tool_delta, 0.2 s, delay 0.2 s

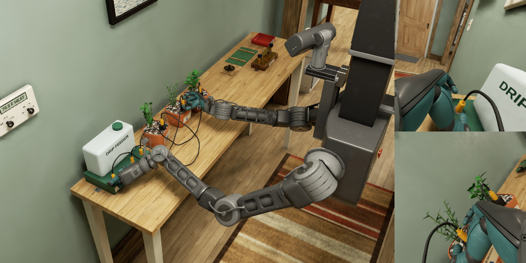R -91 1115 1603, -96 27 4, 2 -6 100, 29, tips 16 17 107, 16 78 108, 6 43 74, -10 40 66. L -353 1171 1176, -74 57 35, 46 6 88, 30, tips 16 -16 107, 16 -78 108, 7 -44 72, -10 -41 64. Base. Camera 1239, -1 63 78, 100 2 0

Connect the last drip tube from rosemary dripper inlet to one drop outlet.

R513497438500500500499t500500500i499501500m500500501r500500500 L491496438500500500500t500501500i500500500m499501502r500500501 B500500500
